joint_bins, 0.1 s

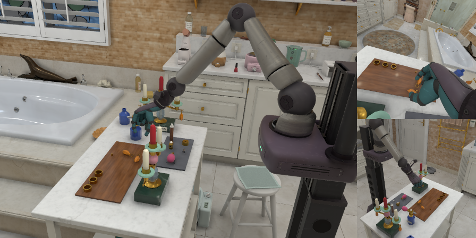R joints 44 52 31 100 -9 -2 -1, 611 -111 991, 8 30 -95, 97 -26 0, 23, tips 15 21 124, 15 73 125, 6 43 74, -10 40 66, -21 39 59. Torso joints 822. Base. Camera 311 981 1602, 12 -89 -44, -99 -15 4

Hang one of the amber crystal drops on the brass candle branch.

134 145 136 115 117 134 115 59 128 128 128 128 128 128 128 128 128 128 128 128 128 128 128 128 128 128 128
